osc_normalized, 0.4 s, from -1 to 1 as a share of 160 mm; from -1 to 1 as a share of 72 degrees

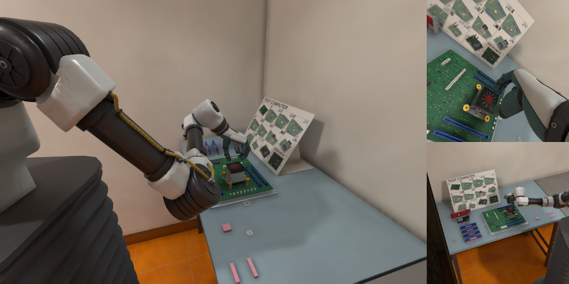R 395 -490 139, 0 0 -100, 28 -96 0, 36, tips 15 21 124, 23 72 126, 7 72 125, -10 40 66, -21 39 59. Base. Camera -287 -439 510, 91 4 -41, 2 -100 -6

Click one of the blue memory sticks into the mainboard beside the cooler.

[0.000, 0.000, 0.000, 0.000, 0.000, 0.000, 0.60, 0.000, 0.031, 0.000, 0.000, -0.026, 0.001, 0.000, -0.027, 0.001, 0.000, 0.000, 0.000, 0.000, 0.000, 0.000, 0.000, 0.000, 0.000]
